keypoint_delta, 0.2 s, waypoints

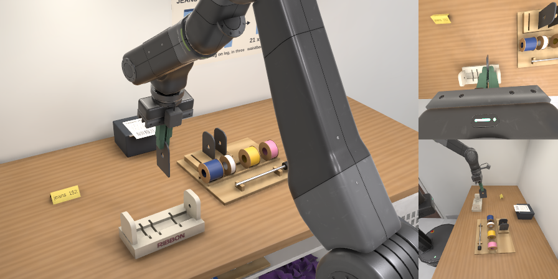R -100 533 941, -12 97 20, 85 0 53, 3. Camera 737, 0 49 87, 100 -1 0

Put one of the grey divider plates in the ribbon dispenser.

R483501449503500505495500501
